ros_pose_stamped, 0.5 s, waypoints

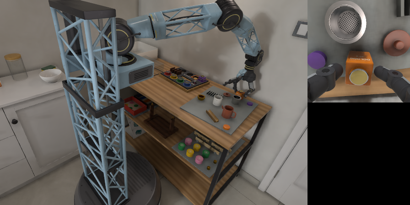R 865 -312 845, 0 0 -100, 14 99 0, 53, tips 0 -39 176, 30 124 157, 0 37 178, -30 125 157. Base. Camera -413 -721 1499, 59 59 -55, 73 -68 5
pose: {position: {x: 0.8649, y: -0.3119, z: 0.8449}, orientation: {x: 0.069, y: 0.998, z: 0.002, w: 0.002}}
gripper: {position: 0.0528}
thumb: {thumb_x: 0.0000, thumb_y: -0.0392, thumb_z: 0.1756}
index: {index_x: 0.0303, index_y: 0.1243, index_z: 0.1566}
middle: {middle_x: 0.0000, middle_y: 0.0369, middle_z: 0.1779}
ring: {ring_x: -0.0303, ring_y: 0.1246, ring_z: 0.1571}
base: {forward: 0.0000, left: 0.0000, turn_left: 0.000}

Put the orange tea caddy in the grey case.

pose: {position: {x: 0.8646, y: -0.3113, z: 0.8449}, orientation: {x: 0.069, y: 0.998, z: 0.002, w: 0.002}}
gripper: {position: 0.0351}
thumb: {thumb_x: 0.0000, thumb_y: -0.0318, thumb_z: 0.1756}
index: {index_x: 0.0303, index_y: 0.1241, index_z: 0.1569}
middle: {middle_x: 0.0000, middle_y: 0.0282, middle_z: 0.1779}
ring: {ring_x: -0.0303, ring_y: 0.1247, ring_z: 0.1573}
